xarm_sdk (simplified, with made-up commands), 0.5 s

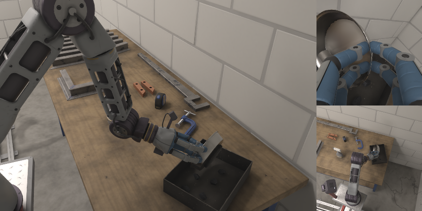R 836 -32 1047, 81 -50 -32, -36 -85 39, 0, tips 18 -6 146, 18 6 146, -18 6 146, -18 -5 145. Base. Camera 504 -559 1623, 29 78 -55, 94 -34 0
arm.set_servo_cartesian([835.9, -31.5, 1047.4, 129.7, -59.5, 22.7])
arm.set_gripper_position(0)
arm.move_thumb(18.2, -5.8, 146.2)
arm.move_index(18.4, 6.3, 146.5)
arm.move_middle(-18.4, 6.5, 145.9)
arm.move_ring(-18.4, -5.5, 145.1)
base.move(0.0, 0.0, 0.0)

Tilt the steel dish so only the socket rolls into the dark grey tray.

arm.set_servo_cartesian([835.2, -31.1, 1046.9, 129.8, -60.0, 22.6])
arm.move_thumb(20.9, 24.8, 124.5)
arm.move_index(15.4, -33.7, 117.4)
arm.move_middle(-21.4, -28.9, 123.6)
arm.move_ring(-20.4, 34.9, 110.6)
base.move(0.0, 0.1, 0.0)
